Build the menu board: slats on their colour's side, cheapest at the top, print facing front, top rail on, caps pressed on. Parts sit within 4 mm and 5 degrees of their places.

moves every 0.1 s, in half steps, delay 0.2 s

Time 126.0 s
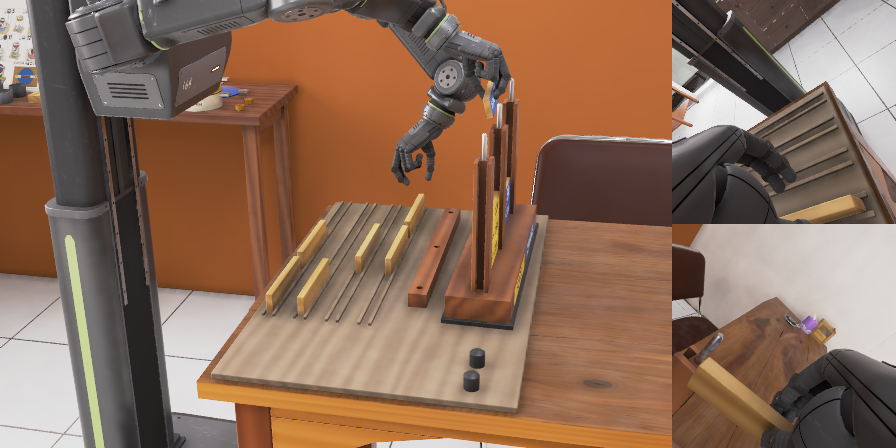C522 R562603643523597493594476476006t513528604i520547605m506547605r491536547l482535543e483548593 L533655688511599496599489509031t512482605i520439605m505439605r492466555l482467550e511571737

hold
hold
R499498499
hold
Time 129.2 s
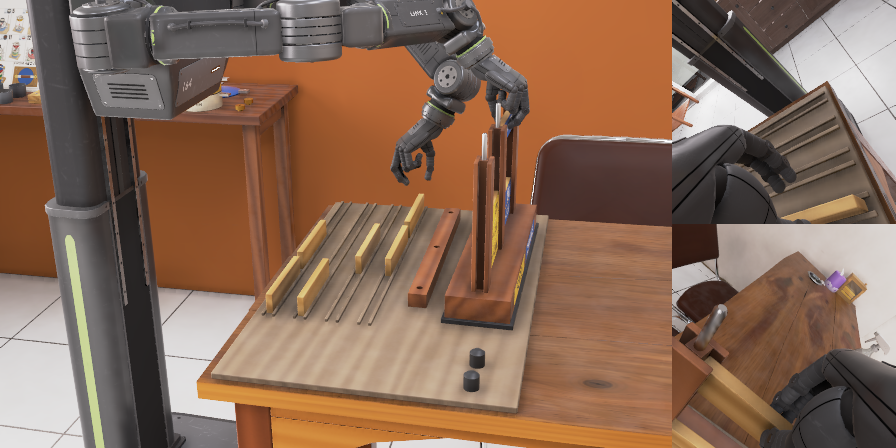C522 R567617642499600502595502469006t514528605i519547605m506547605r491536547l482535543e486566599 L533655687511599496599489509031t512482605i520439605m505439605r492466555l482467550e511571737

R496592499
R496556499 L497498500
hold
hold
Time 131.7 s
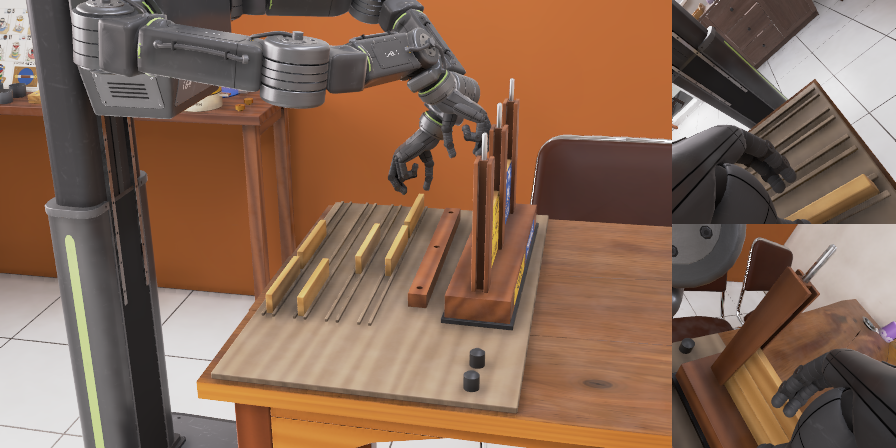C522 R549628644500600502599500514030t513517605i519560606m505561605r491534555l482534549e481576580 L531658682511599497599488489031t512482605i520439605m505439605r492466555l482467550e514572730

R444498493501462501500 L493508483e508498464
L497502492501508499500e505498480
R484498497
hold
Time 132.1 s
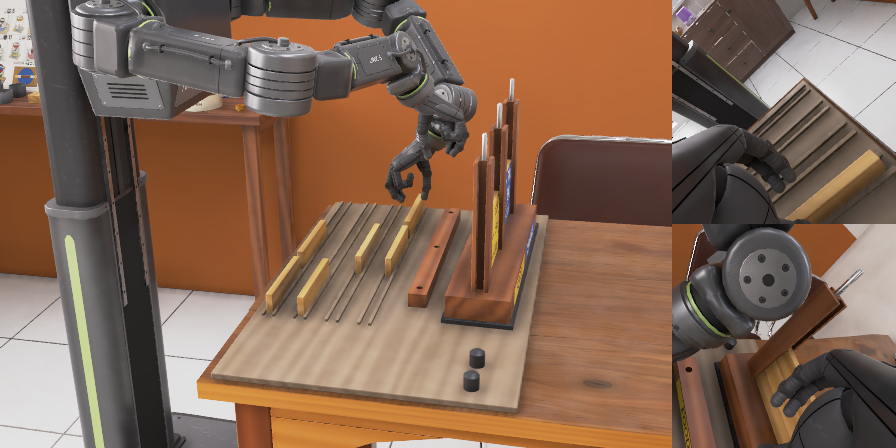C522 R539628643499600502593500537030t513517605i520560606m505561605r491534556l481533550e476576571 L530661678511599497596488475031t512482605i520439605m505439605r492466555l482467550e515573723

hold
hold
R488504495500488500500 L499518501t500496500i500503500m500503500
R480508490501476499500 L499536501t500494500i500505500m500506500
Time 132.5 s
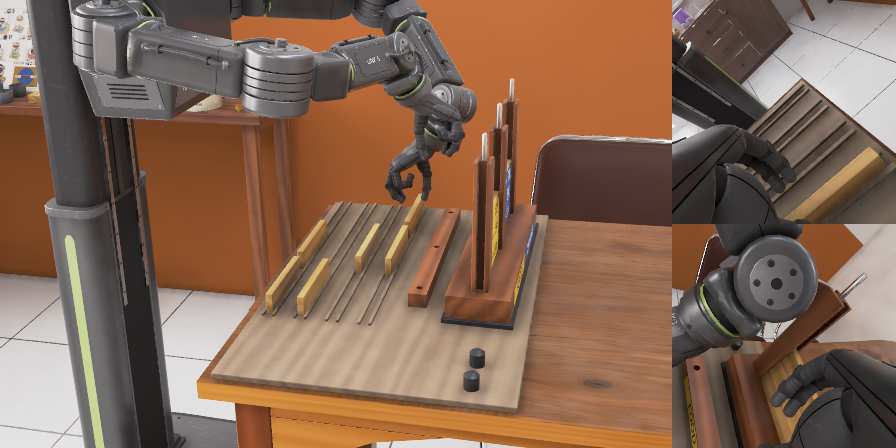C522 R538627643499600502592500540030t513517605i520560606m505561605r491534556l481533550e476576569 L530661678512599497596488474031t512482605i520439605m505439605r492466555l482467550e516573722

R468512485501464499500e480500469 L500544503t500494500i500505500
R459516480501456499500 L501538501t500495500i500505500m500506500
R452516476499452499500 L500524500t500495500i500505500m500506500
R448516475499450499500 Lt500495500i500505500m500506500
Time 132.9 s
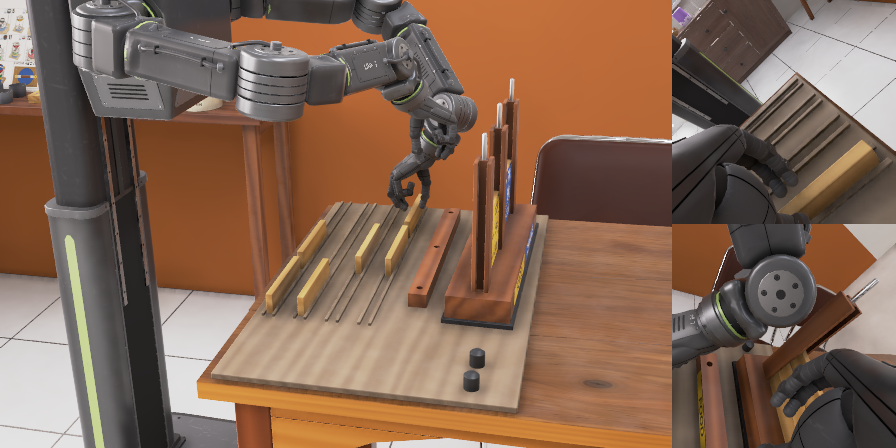C522 R535629641499600502586500551030t513517605i520560606m505561605r491534556l481533550e474576567 L530666678511599497596488474020t513477605i520444605m505445606r492466555l482467550e515576721

R443516474500448500500 L497504500t500495500i500506500m500506500
R440518474500448500500 Lt500494500i500506500m500506500
R439518472501448499500 L496500502t500499500i500506500m500501500
R436518473501448499500 Lt500495498i500502499m500503498
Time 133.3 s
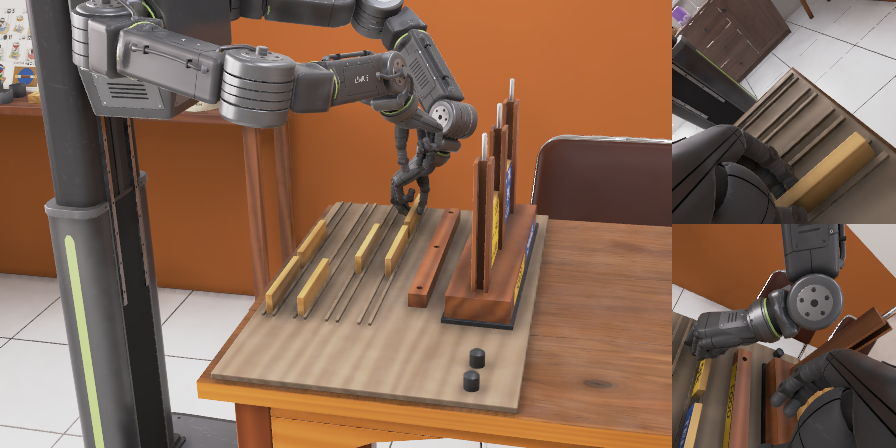C522 R527632637499600501569500573030t513517605i520560606m505561605r491534556l481533550e469576560 L531668678512599497596488474009t513472605i520450606m506451606r492466555l482467550e515578720

R436516470500448500500 Lt501488496i499504498m499505497r500500499l500500499
R435516471500446500500 L497496500t502481493i498506497m499508496r500500497l500500498
R433516470500446500500 L496476499500494500500t502481493i498508497m499509496l501500498
R432518471500446500500 L496454499499486499500l501500498
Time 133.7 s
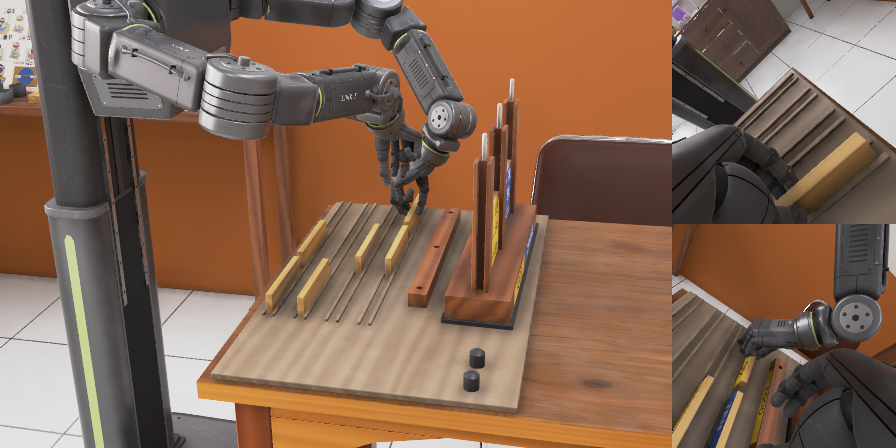C522 R517635633500600501546499589030t513517605i520560606m505561605r491534556l481533550e464578554 L530668678512599497596488474007t513472605i520452605m505452606r492466555l482467550e515578720

R430518470500448500500 L494444498496472499500r500500498l501500498e498466533
R430520470500448500500e472512480 L494444495494460500500r500500498e496468537
R430518470500448500500 L494448492493452502500e494472537
R433520470500446500500 L495450488493450502500r500500498l500500498
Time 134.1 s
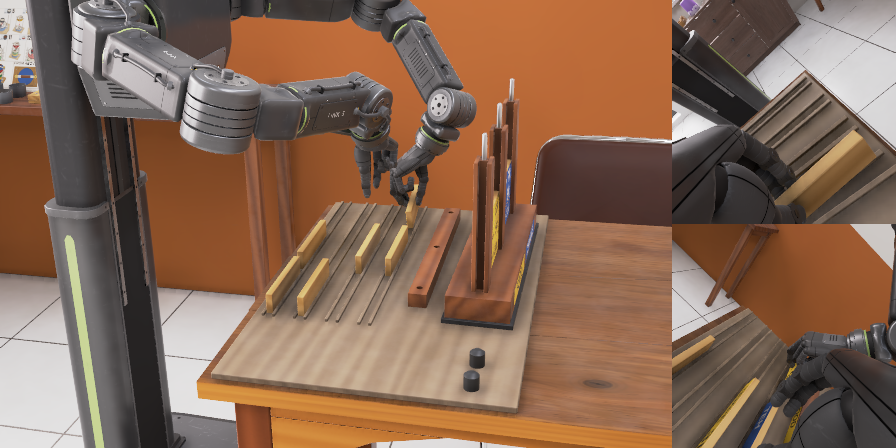C522 R507638628500600501518499598030t513517605i520560606m505561605r491534556l481533550e458581550 L530662678513599497598487483006t513471605i520452605m505452606r492466552l483467547e515575723

R433522470500446500500 L493452483492448500500
R434522468500446500500 L493452481492448500500
R434522468500448500500 L493450478492448500500r500499498l500499498
R436522470499448501500 L494450473492448500500
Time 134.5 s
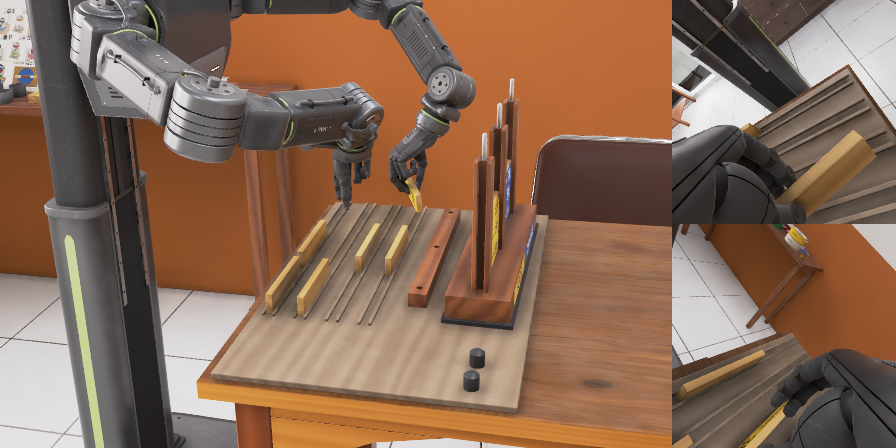C522 R497641623500600501489499599030t513517605i520560606m505561605r491534556l481533550e454582547 L529654676513599497599487511006t513470605i520452605m505452606r492467550l482467545e514570729

R440524471497448500500e491510498 L495450469492446500500e492476525
R443524471499448499500e493504496 L495452466492446500500
R445526472500448500500 L496452462492446500500r499499499l500499499
R447526472500448500500 L495452461492448500500
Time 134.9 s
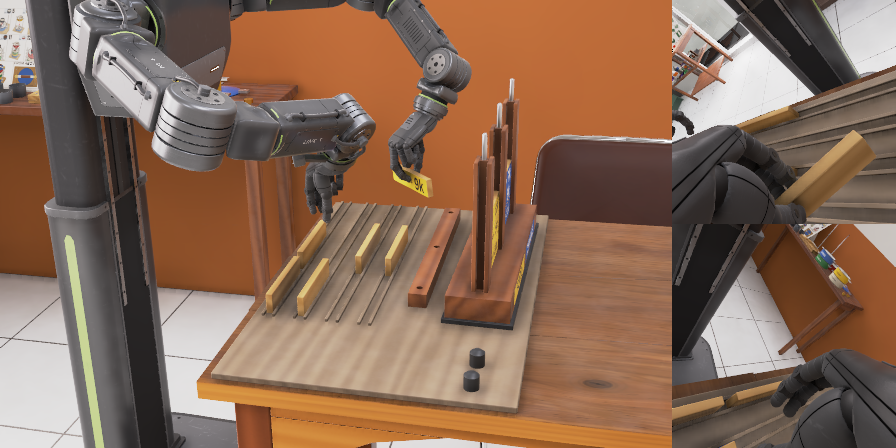C522 R487645618500600501462499592030t513517605i520560606m505561605r491534556l481533550e450584545 L529647671514599496591488539006t513470605i520452605m505452606r492466548l482466543e512567735

R450528472500448500500 L496450456492448500500
R455528473499446499500e512490505 L496452453490448502500
R458530476497446500500e525474508 L497452452490448502500
R463530475497448500500e533464514 L499452451490448502500e497466497
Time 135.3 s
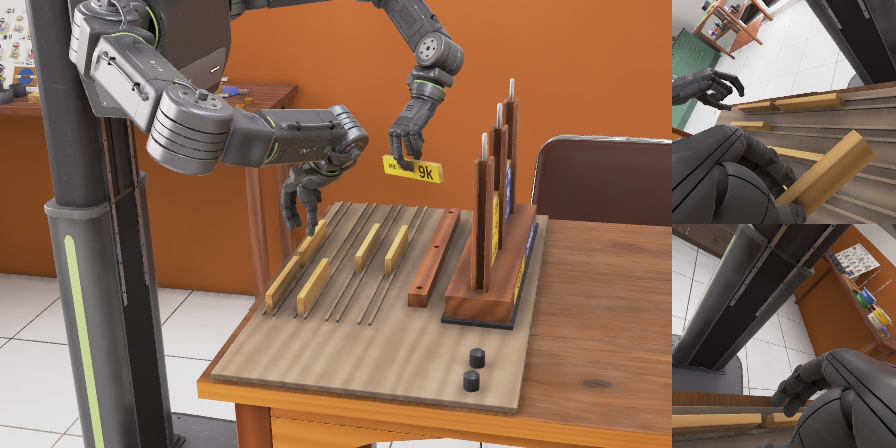C522 R479649614500600501437499578030t513517605i520560606m505561605r491534556l481533550e449585544 L529639665515599497576490564006t513470605i520452605m505452606r491465547l482465543e511563738

R467532476499448501500e538464518 L500454449490448499500
R472534478500448500500e541468523 L500454449490448499500
R479536479500448500500e540478525 L500454446490448499500
R482534481499450499500e541484529 L501454445489448501500e502458477
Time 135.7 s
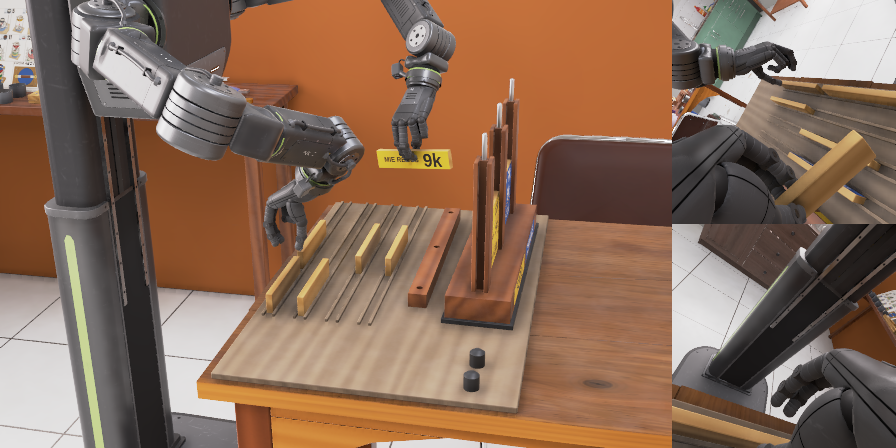C522 R474654610500600500418500557030t513517605i520560606m505561605r491534556l481533550e453581546 L529632657516599496555494583006t513470605i520452605m505452606r491465547l482465543e510558739

R488530484499456499500e538486529 L502454443489448501500e502464477
R492524488497464500500e531490525 L502456443489448501500e503466470
R497516492e521496519 L504458442489448501500e502464467
R498508496500488500500 L504458442490448502500e503462460
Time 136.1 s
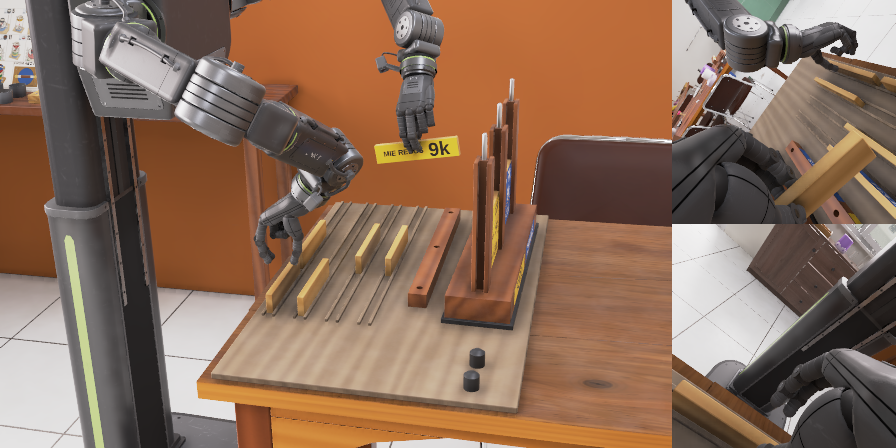C522 R471660607500600500406500533030t513517605i520560606m505561605r491534556l481533550e459578549 L530625648517598496529499596006t513470605i520452605m505452606r491465547l482465543e510551736

L506458439489446501500e505470459
R497500500 L508460440489446501500e506484463
L511462440489446501500e509498463
L512464441487446502500t501483494r500499500
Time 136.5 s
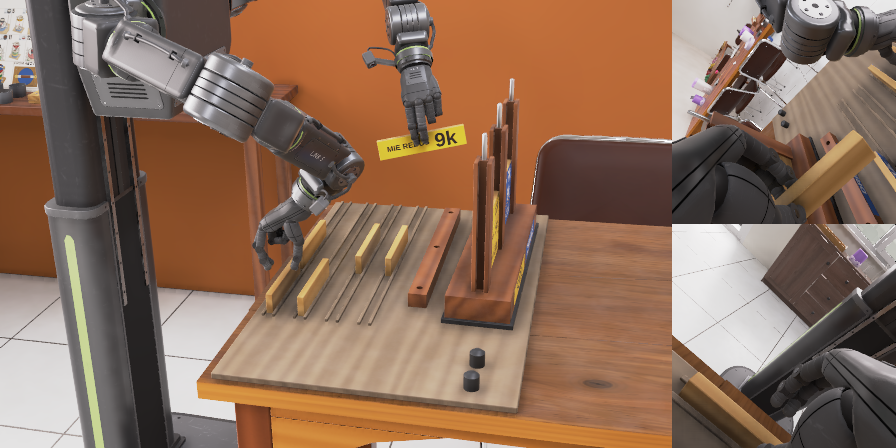C522 R471661606500600500403500526030t513517605i520560606m505561605r491534556l481533550e461577551 L531619639518598496501504600006t513470605i520452605m505452606r491465547l482465543e510545730

L515464441486446501500
L517464442486446501500
L518466444487446499500
L519468445487446499500
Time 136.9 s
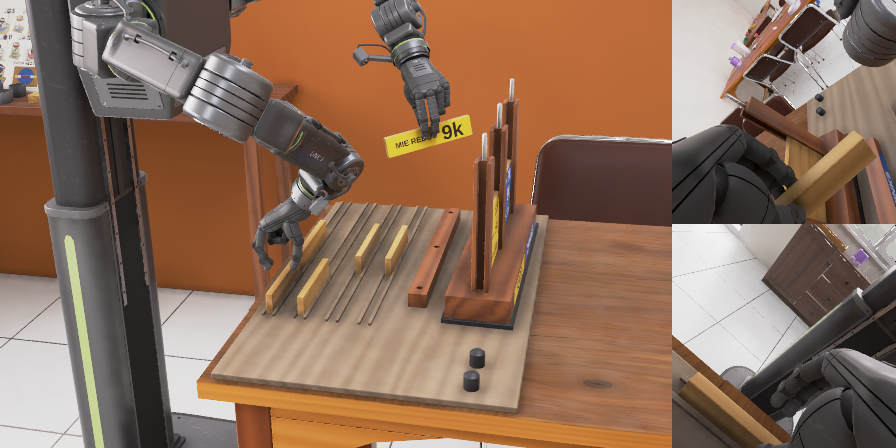C522 R471661606500600500403500526030t513517605i520560606m505561605r491534556l481533550e461577551 L533614630518598496473509596006t512470605i520452605m505452606r491464547l482465543e512545724

L519470445487448499500
L522472448489448501500e506502433
L524474449489448501500e503500430
L527476452489448501500e500498428
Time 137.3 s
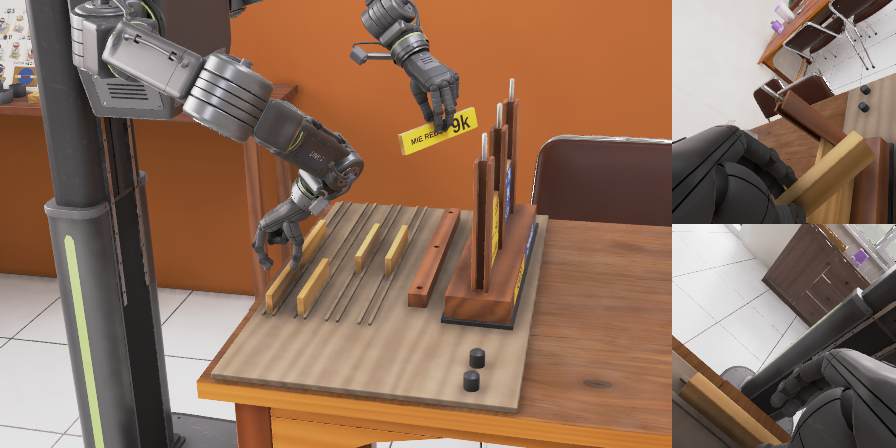C522 R471661606500600500403500526030t513517605i520560606m505561605r491534556l481533550e461577551 L537609621519598495447515583006t512470605i520452605m505452606r491464547l482465543e514547716

L528478453487448499500
L531478456487448499500
L532480459487448499500
L536484463489448501500
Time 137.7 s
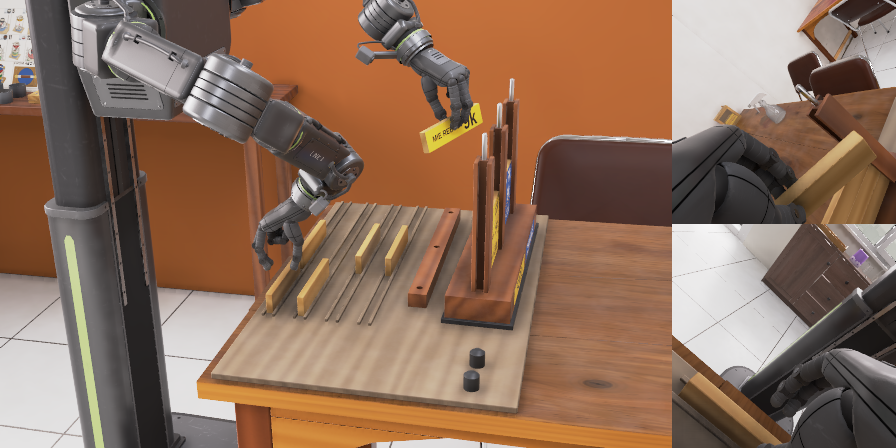C522 R471661606500600500403500526030t513517605i520560606m505561605r491534556l481533550e461577551 L541606613520598495425519564006t512470605i520452605m505452606r491464547l482465543e514547705

L538486464489448501500
L543488466489452501500
L553490467492464500500e488516436
L558492471e488514447
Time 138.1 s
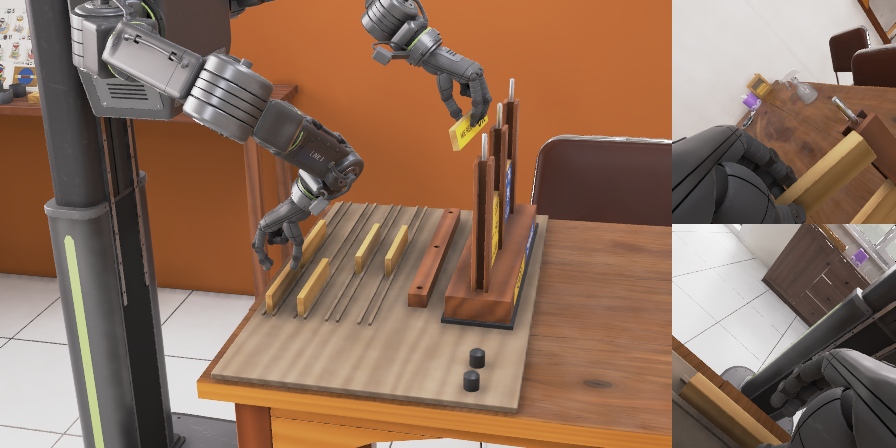C522 R471661606500600500403500526030t513517605i520560606m505561605r491534556l481533550e461577551 L548603606521598494410521539006t512470605i520452605m505452606r491464547l482465543e513548694

L544496480
L525498490
hold
Li498509496
